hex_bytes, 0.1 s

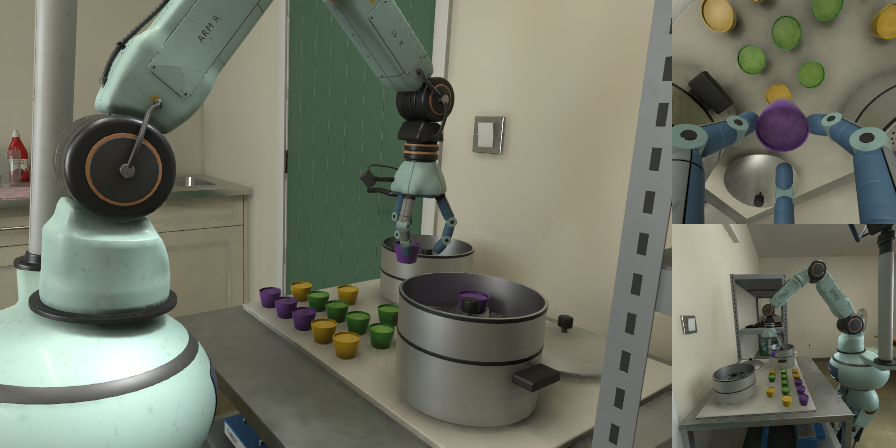R 147 211 898, -1 100 0, 50 0 87, 54, tips 0 -34 146, 25 16 148, -35 21 147. Base. Camera 394, 1 19 98, 100 -3 0

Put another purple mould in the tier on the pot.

6F37677A3800800800B95800800800800800800800800800800800800
